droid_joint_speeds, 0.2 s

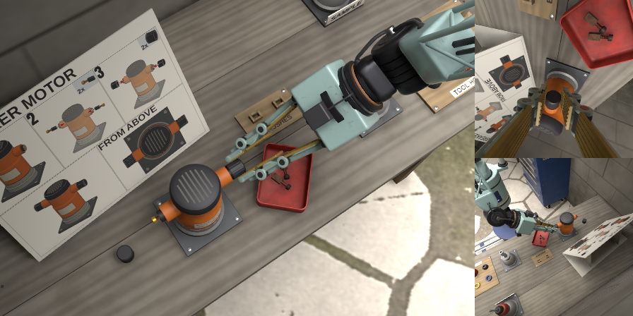R joints -2 42 113 -99 -46 14, 790 264 129, 16 71 -68, -97 -3 -26, 28. Torso joints 148. Base. Camera 536 493 1059, 27 -22 -94, -55 -83 4

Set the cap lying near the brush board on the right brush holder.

[-0.02, -0.01, 0.00, 0.00, 0.04, 0.00, 0.75, 0.000, 0.000, 0.000, 0.00]
